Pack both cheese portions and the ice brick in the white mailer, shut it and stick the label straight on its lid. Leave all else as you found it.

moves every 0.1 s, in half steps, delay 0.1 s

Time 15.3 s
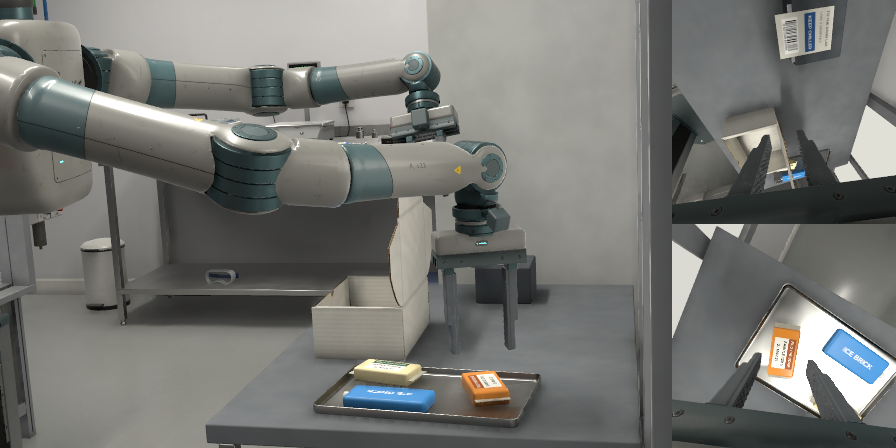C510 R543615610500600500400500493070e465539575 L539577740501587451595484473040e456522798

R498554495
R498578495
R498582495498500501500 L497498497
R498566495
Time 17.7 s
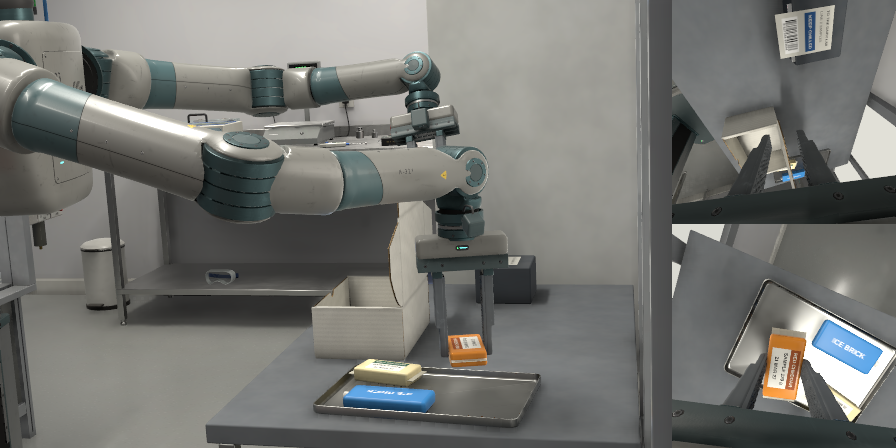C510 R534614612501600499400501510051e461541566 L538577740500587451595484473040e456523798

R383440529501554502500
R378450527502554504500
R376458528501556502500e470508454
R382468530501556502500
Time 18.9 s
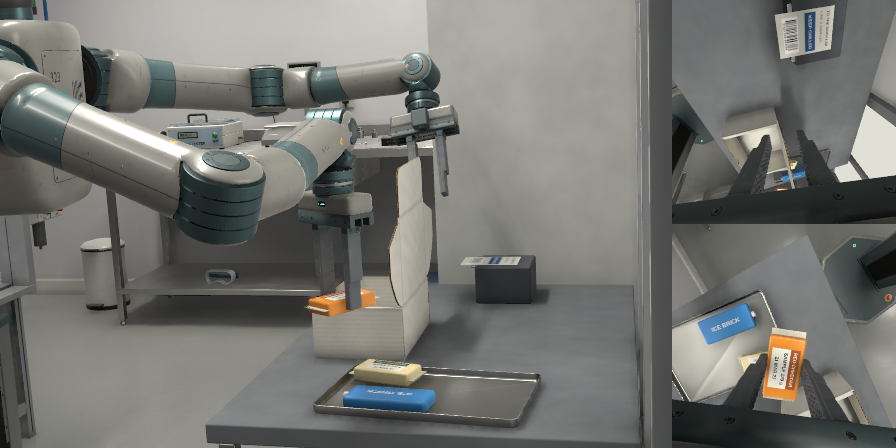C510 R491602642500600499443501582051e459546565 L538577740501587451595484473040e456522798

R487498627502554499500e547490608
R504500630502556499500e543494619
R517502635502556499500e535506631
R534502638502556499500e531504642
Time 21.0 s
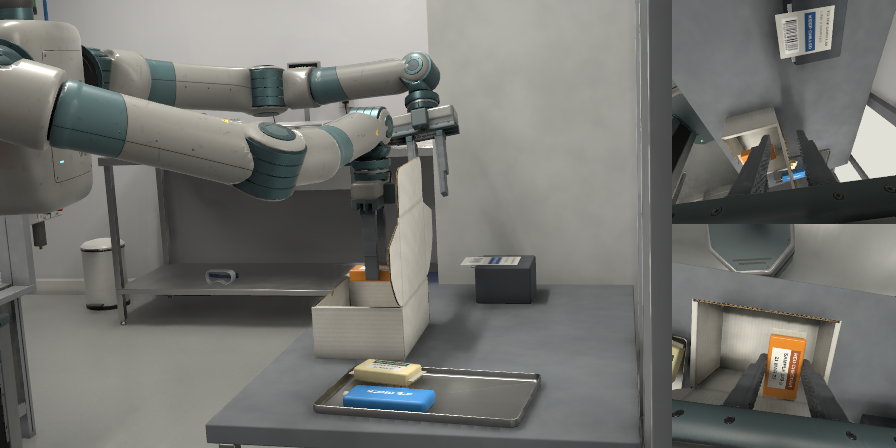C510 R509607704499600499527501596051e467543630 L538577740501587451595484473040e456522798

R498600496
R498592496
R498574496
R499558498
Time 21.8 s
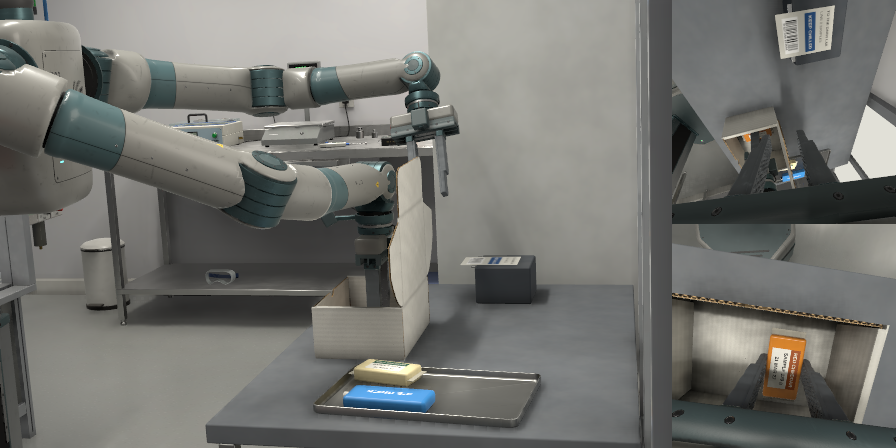C510 R509631704500600500527500596053e462554633 L538577740501587451595484473040e456522798

hold
hold
hold
R491464500
R487426500
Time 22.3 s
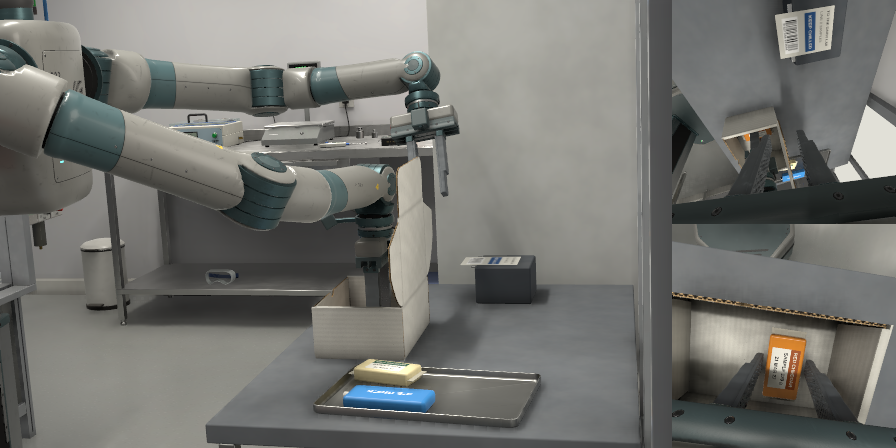C510 R509631704500600501527499596064e462554633 L538577740501587451595484473040e456522798

R483384501e525452482
R480362494499502498500e530442475
R476364467497504493500e530448451
R474380433493508485500e528460421
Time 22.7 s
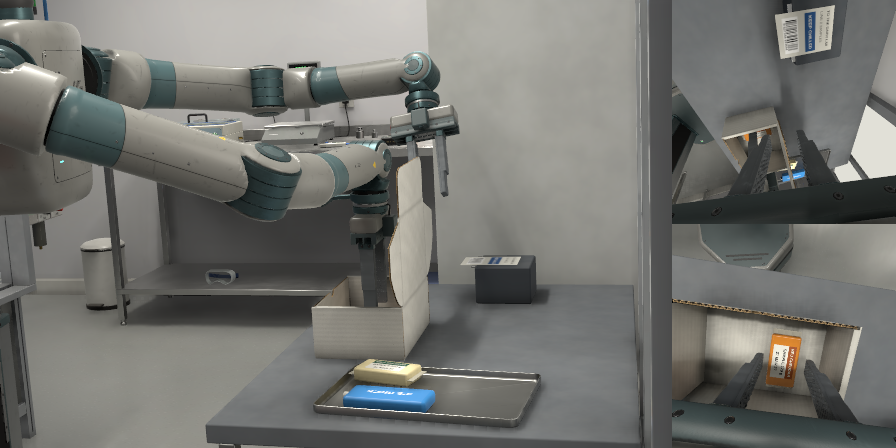C510 R508618704501600501527499596064e465549629 L538577740500587451595484473040e456522798

R473418392490512478500e520480390
R472452361488516473503
R474480341485518472500
R475492333484518470500e495500359
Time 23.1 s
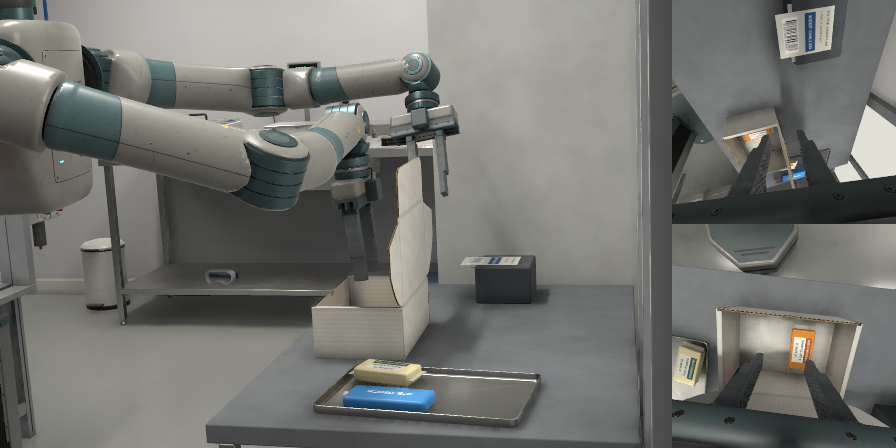C510 R504603692511599497532500595067e469545614 L538577740500587451595484473040e456522798

R475500333485518472500e495478357
R476500335488516473500e494460360
R480500344487518471500e488466376
R486504353484520470503e486470397
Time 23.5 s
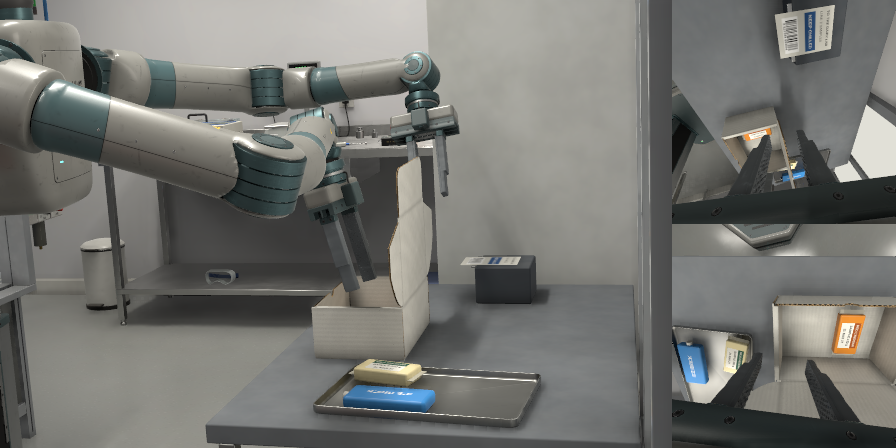C510 R501602667526596488540500591067e468543592 L538577740500587451595484473040e456522798

R491526370484520470500e481490421
R498552384483518473500e478510437
R505566414
R513566441493506490500
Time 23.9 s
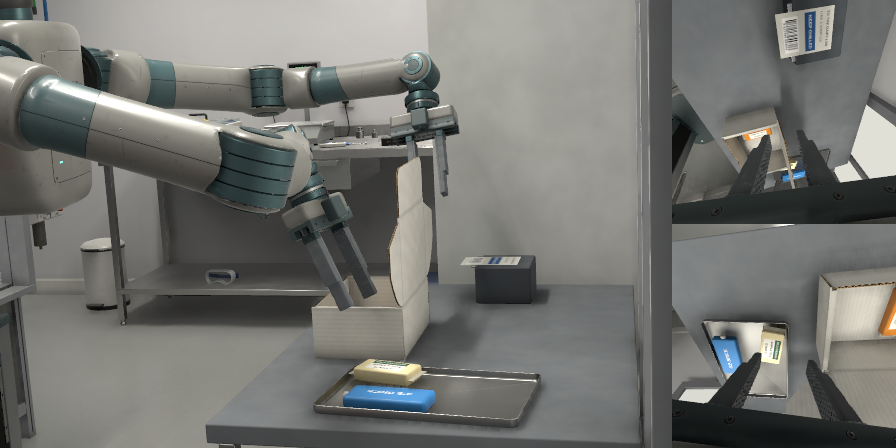C510 R500605646540589478549500587070e465540577 L538577740501587451595484473040e456522798

R512546468
R508526483
hold
R498502496
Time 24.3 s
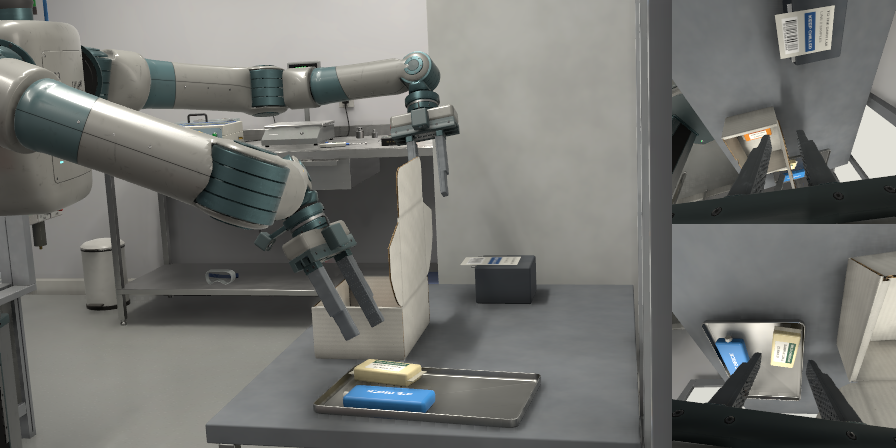C510 R502614639543587474552500586070e463544573 L538577740501587451595484473040e456522798

hold
hold
R509522491
R522546486
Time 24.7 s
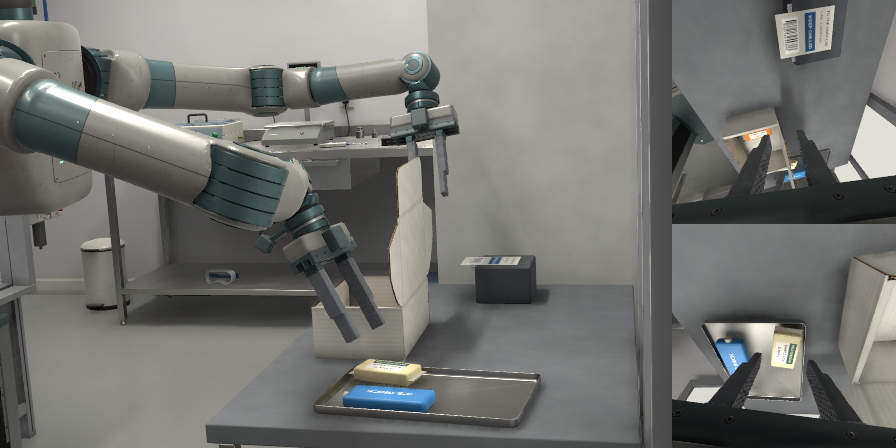C510 R502615639543587474552500586070e463545573 L538577740501587451595484473040e456522798

R530568480e490524498
R532570479
R527556481
R518540485
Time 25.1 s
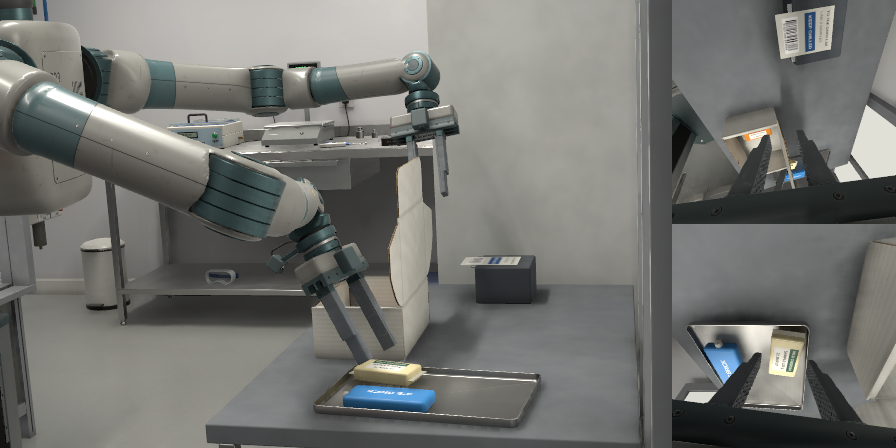C510 R507625636543587474552500586070e461548572 L538577740501587451595484473040e456523798

hold
hold
R499502498
R499500498500498500476
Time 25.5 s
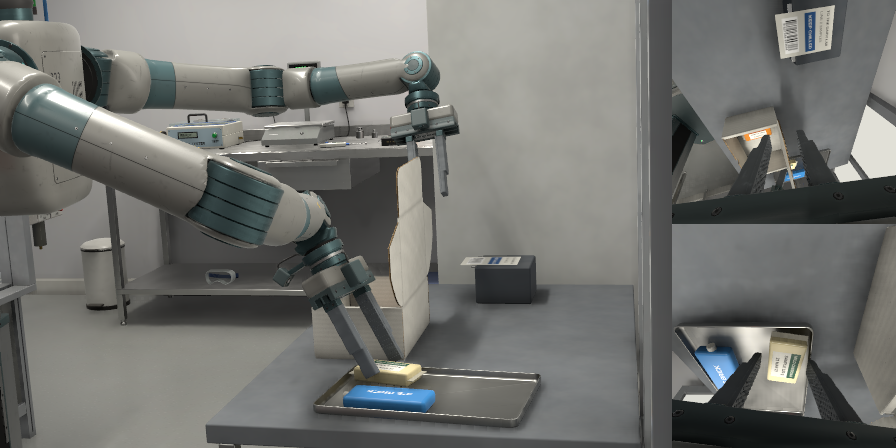C510 R509628635543587474552500586070e460550572 L538577740501587451595484473040e456523798

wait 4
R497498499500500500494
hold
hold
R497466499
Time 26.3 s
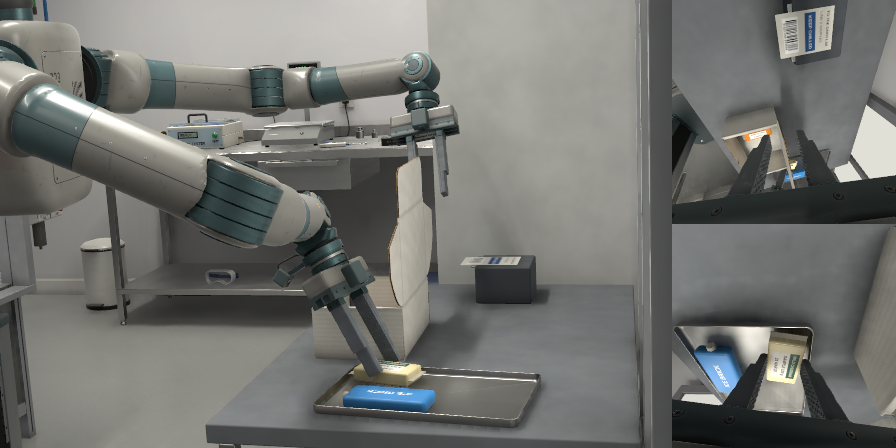C510 R509628635543587474551500586051e460549572 L538577740501587451595484473040e456523798

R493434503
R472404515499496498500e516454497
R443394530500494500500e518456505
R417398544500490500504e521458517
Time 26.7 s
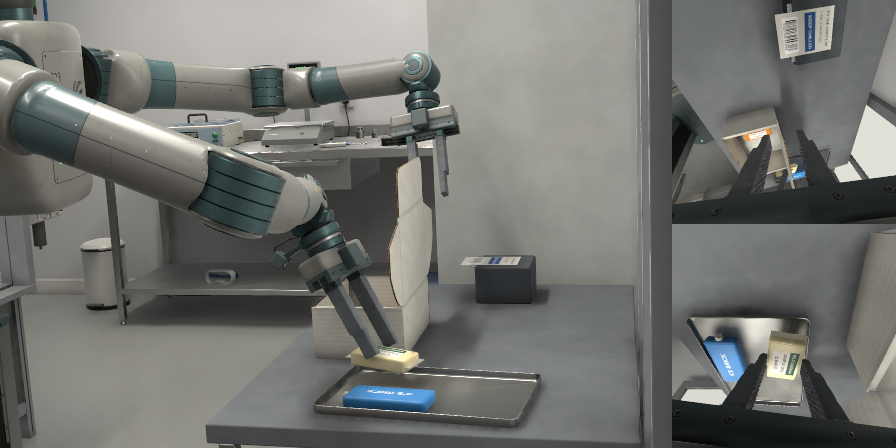C510 R507619637543587475550500587052e461546571 L539577740500587451595484473040e456523798

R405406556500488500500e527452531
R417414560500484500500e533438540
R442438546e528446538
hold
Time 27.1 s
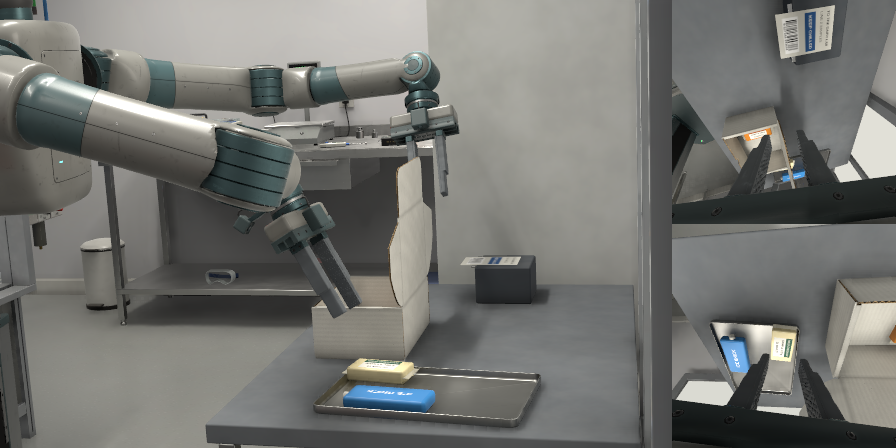C510 R494604645546586479544499590046e465539574 L538577740501587451595484473040e456522798

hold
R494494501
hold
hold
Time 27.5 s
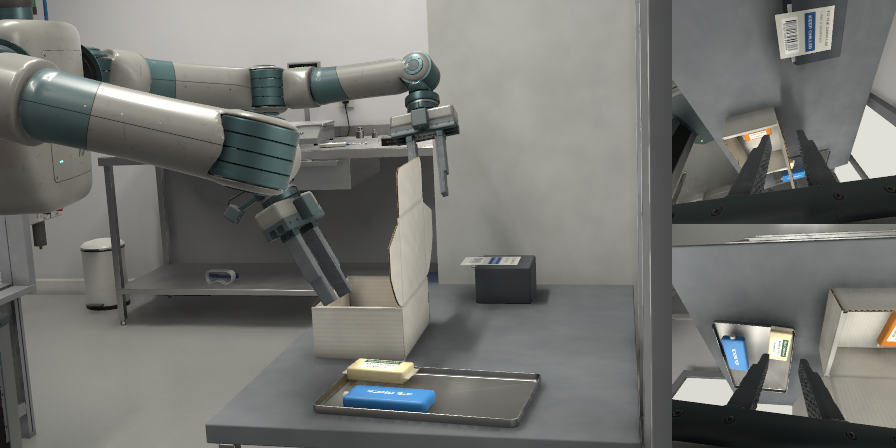C510 R492601647546587479542500591046e467534577 L538577740501587451595484473040e456522798

hold
R514520487502500505507
R530542473505500511517
R547568459508500518500
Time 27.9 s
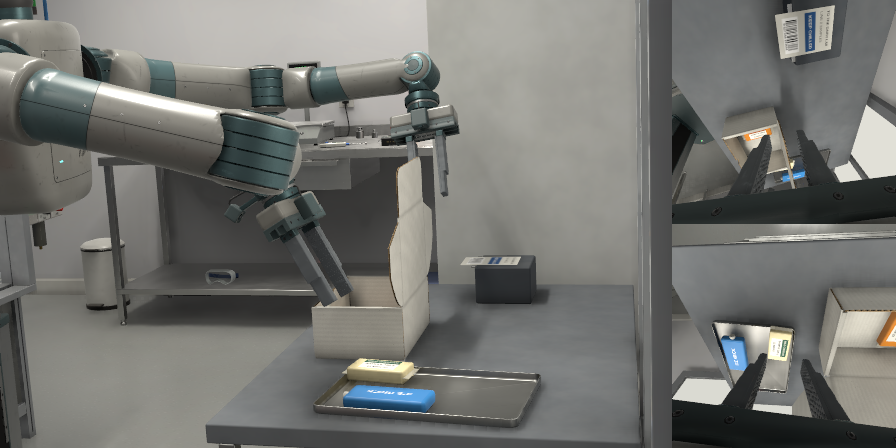C510 R493602647544587479542500591063e467534577 L538577740501587451595484473040e456522798

R555582453510500522503
R556592455511500519500e475530459
R551594462508500514500e479532472
R541588470
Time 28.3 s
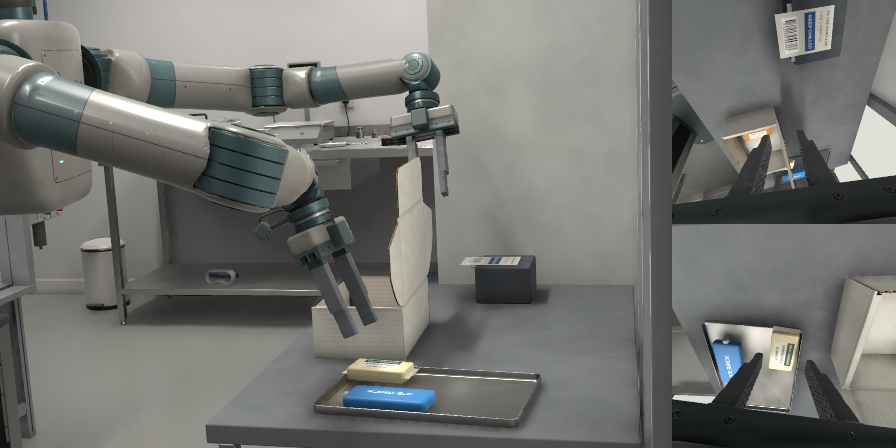C510 R501615640535592483543501591066e464538570 L538577740501587451595484473040e456522798

R530576480
R519554485
R509534485
R500516480
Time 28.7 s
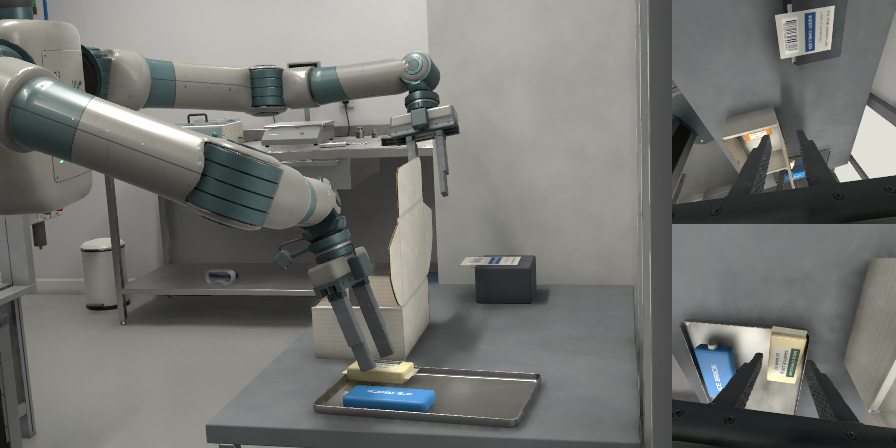C510 R506627637532593484542500591066e461543568 L538577740501587451595484473040e456522798

R495506474
R490502469
R490502469
R492506477
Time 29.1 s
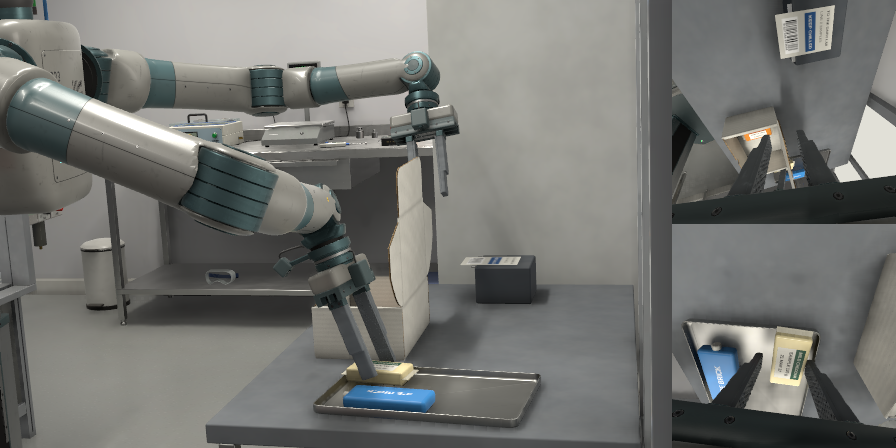C510 R506628633533593485542500591066e459544564 L538577740501587451595484473040e456522798

R494510487
R496510495
R497510499
hold
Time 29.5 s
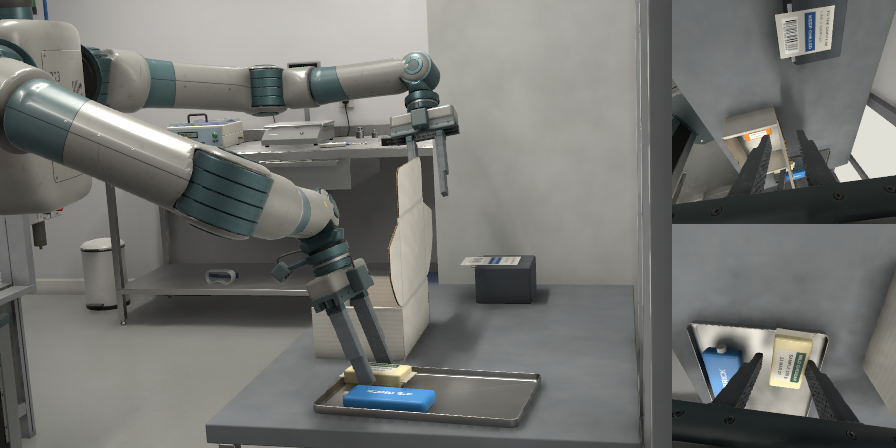C510 R505630632533593485542500591066e458545563 L538577740501587451595484473040e456522798

hold
hold
R497500499500500500480
hold
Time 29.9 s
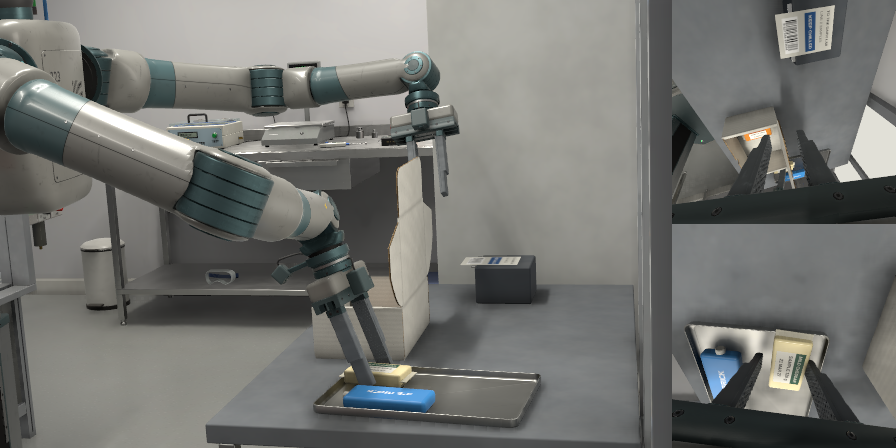C510 R505630632533593485542500591064e458546564 L538577740501587451595484473040e456522798

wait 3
R499498498500500500494
hold
hold
R497466499e507476497
R495434502e513460494
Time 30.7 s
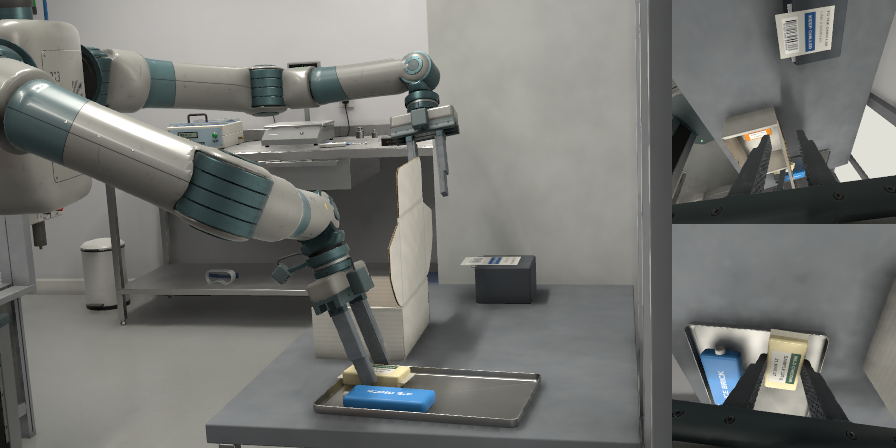C510 R505630632533593485542500591051e458546564 L538577740501587451595484473040e456522798

R475404522500498500500e521446502
R453394546500496500500
R431396571500494500500
R425402582500492500500
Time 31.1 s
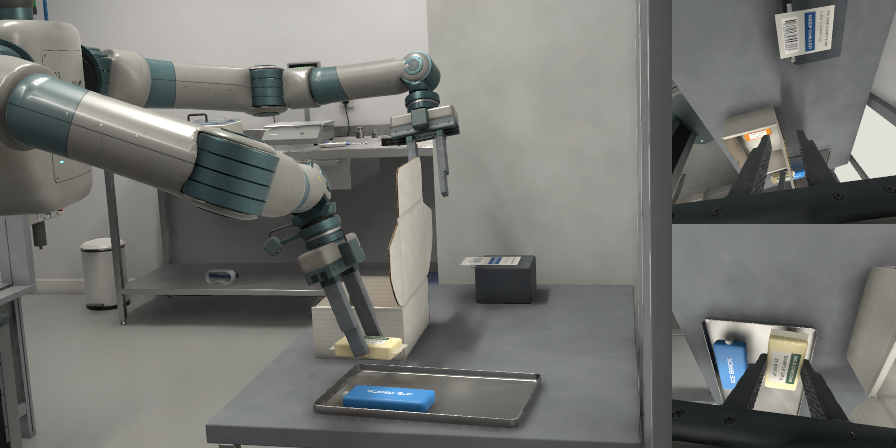C510 R502617636533593485541500591051e460539563 L538577740500587451595484473040e456522798

R441412582500490500500
R463422578500486500500
R480448591500486500500e533476577
R488474609498486501500e534490599
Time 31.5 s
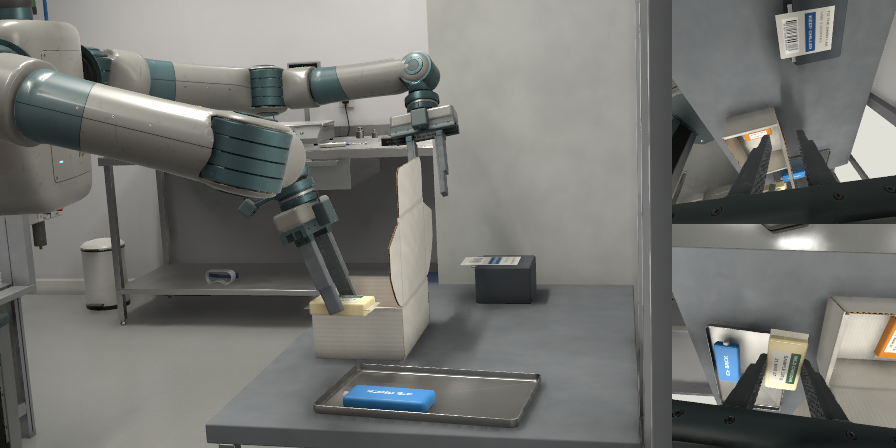C510 R493604648534593487536500593051e465534571 L538577740501587451595484473040e456522798

R510494627500488500500e533498621
R531504635500490500500e528504630
R551506633502492499500e522502626
R562506621502492499500
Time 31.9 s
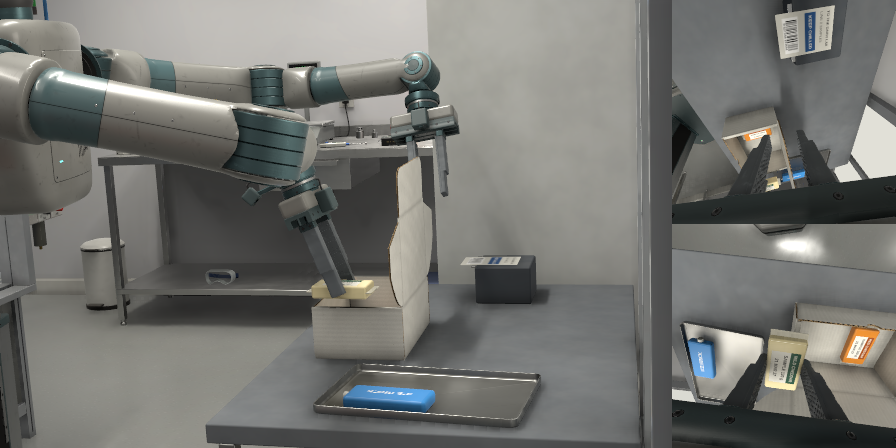C510 R495603667534593488530501595051e470533588 L538577740501587451595484473040e456522798

R557504601
R546504578502494499500
R529502548
R515500524
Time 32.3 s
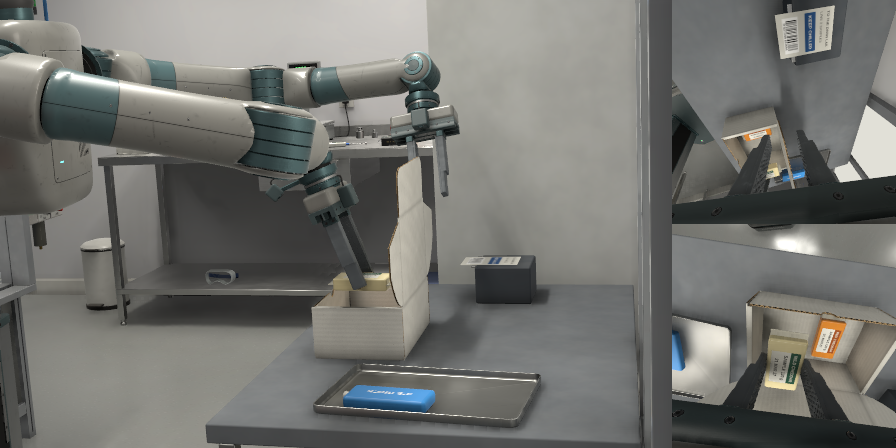C510 R504604683534594490527501596051e472533604 L538577740500587451595484473040e456522798

hold
hold
hold
hold
R499522498
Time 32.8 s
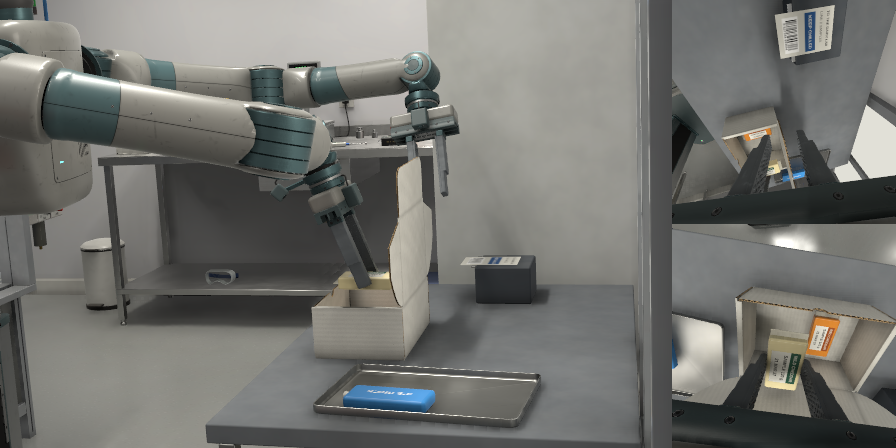C510 R505604685534593491527500596051e472533607 L538577740501587451595484473040e456522798

R499548498499500498500
R499580498e487546510
R497596499e483556512
R497600499e483554510
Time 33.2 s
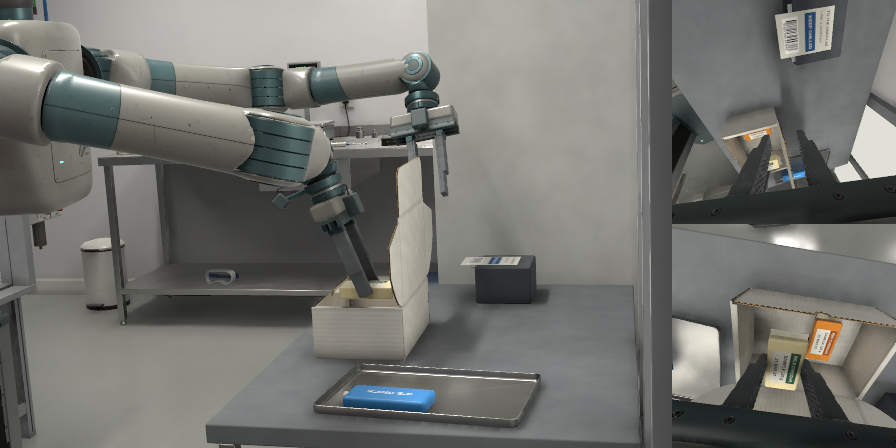C510 R506610685534593490527500596051e471537608 L538577740501587451595484473040e456522798

R497592499501500497500e483552512
R497576499
R497558499
R497538497
